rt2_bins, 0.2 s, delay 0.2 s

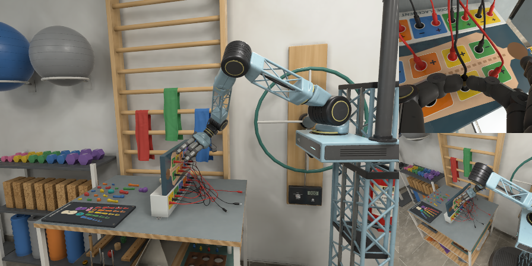R 759 -136 1053, 66 31 -68, 2 91 42, 4, tips 0 -16 159, 30 93 177, 0 11 161, -30 94 176. Camera 542 1211 1394, 10 -98 -15, -99 -10 -4

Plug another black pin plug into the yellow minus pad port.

0 129 128 128 128 128 128 255 128 128 128 128 128 128 128 128 128 128 128 128
